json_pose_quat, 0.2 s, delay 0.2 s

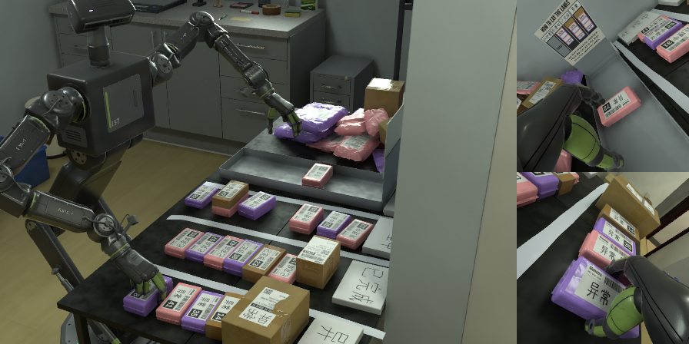R 425 -327 17, 7 0 -100, 99 7 7, 64, tips 15 6 124, 24 85 125, 7 86 125, -10 43 56, -22 42 51. L 387 479 183, 8 1 -100, -99 -8 -8, 84, tips 15 3 124, 24 -96 126, 7 -96 125, -10 -40 66, -21 -39 60. Base. Camera 1403 -1342 1073, -47 76 -45, 86 52 -2
{"right": {"position": [0.425, -0.327, 0.017], "rotation": [0.026, 0.682, 0.730, 0.027], "gripper": 0.064, "thumb": [0.015, 0.006, 0.124], "index": [0.024, 0.085, 0.125], "middle": [0.007, 0.086, 0.125], "ring": [-0.010, 0.043, 0.056], "little": [-0.022, 0.042, 0.051]}, "left": {"position": [0.387, 0.479, 0.183], "rotation": [0.031, -0.736, 0.676, -0.025], "gripper": 0.084, "thumb": [0.015, 0.003, 0.124], "index": [0.024, -0.096, 0.126], "middle": [0.007, -0.096, 0.125], "ring": [-0.010, -0.040, 0.066], "little": [-0.021, -0.039, 0.060]}, "base": [0.000, 0.000, 0.000]}

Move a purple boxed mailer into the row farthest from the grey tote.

{"right": {"position": [0.424, -0.328, 0.017], "gripper": 0.049, "thumb": [0.016, 0.024, 0.123], "index": [0.024, 0.077, 0.125], "middle": [0.006, 0.078, 0.124], "ring": [-0.011, 0.042, 0.056], "little": [-0.021, 0.041, 0.051]}, "left": {"position": [0.400, 0.481, 0.172], "rotation": [0.031, -0.736, 0.676, -0.022], "index": [0.024, -0.097, 0.126]}}
